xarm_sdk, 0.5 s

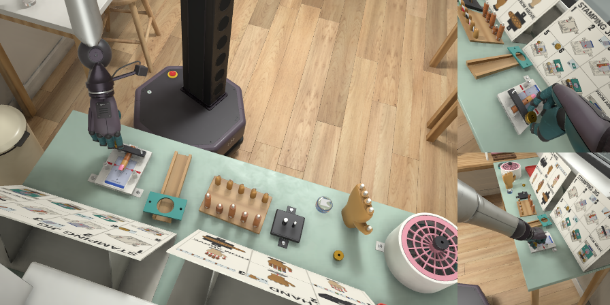R 550 262 52, 0 1 -100, 64 77 1, 5, tips 3 32 123, 22 60 125, 6 45 69, -10 42 62, -21 41 56. Base. Camera 849 812 942, -45 -30 -84, -64 76 7
arm.set_servo_cartesian([550.3, 262.3, 52.3, 179.7, -0.2, 140.0])
arm.set_gripper_position(49)
arm.move_thumb(3.5, 32.0, 123.2)
arm.move_index(22.5, 60.2, 124.9)
arm.move_middle(6.5, 44.7, 69.2)
arm.move_ring(-9.6, 42.1, 61.7)
arm.move_little(-21.4, 40.8, 55.6)
base.move(0.0, 0.0, 0.0)

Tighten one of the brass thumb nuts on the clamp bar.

arm.set_servo_cartesian([550.7, 261.7, 52.8, 179.7, -0.1, 139.8])
arm.set_gripper_position(0)
arm.move_thumb(17.1, 33.9, 122.7)
arm.move_index(16.2, 58.6, 123.9)
arm.move_middle(6.4, 44.7, 69.2)
arm.move_ring(-9.7, 42.1, 61.0)
arm.move_little(-21.2, 40.8, 55.7)
